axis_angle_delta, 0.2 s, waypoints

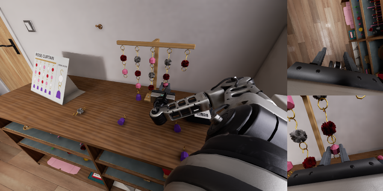R 378 -543 948, 44 -88 17, -89 -45 0, 26. L 377 241 931, 34 0 -94, 1 -100 0, 56. Base. Head -47 34. Camera 100 -65 1249, 56 -61 -56, -74 -68 0

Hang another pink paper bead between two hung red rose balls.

right position: -0.4 0.7 -0.1; gripper: 2.2
base: 0.0 0.0 0.0
